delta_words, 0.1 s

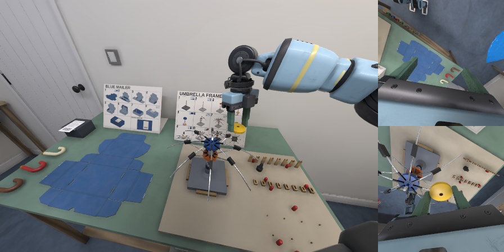R 174 261 364, 9 98 -17, 90 -1 44, 53. L -513 66 79, 0 100 0, -98 0 -21, 110. Base. Head -12 36. Camera 1358, 0 59 81, 100 0 0

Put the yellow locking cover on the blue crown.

R left 54 near 16 tipnear 1 ccw 6 close 8 L right 0 B500500500
